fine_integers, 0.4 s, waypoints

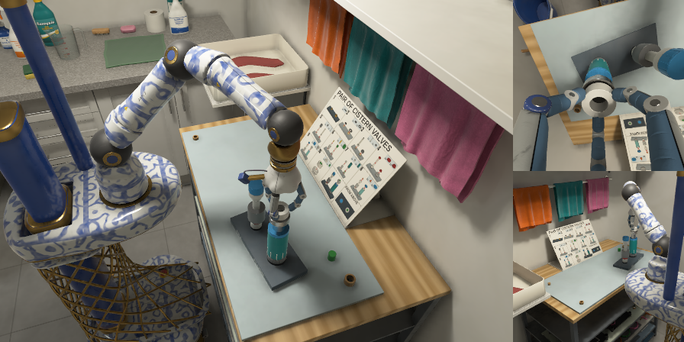R 446 -320 1101, 0 -1 -100, 66 75 -1, 40, tips 0 -28 146, 24 14 146, -25 14 146. Base. Camera 195 -873 1815, 23 68 -70, 95 -32 0
44569,-32030,110107,11098,29384,-138,3961,0,-2756,14626,2356,1449,14601,-2462,1374,14648,0,0,0

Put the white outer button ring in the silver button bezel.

44575,-32056,109197,11108,29390,-154,2457,0,-1524,14187,721,714,13909,-816,381,13850,-5,-10,0
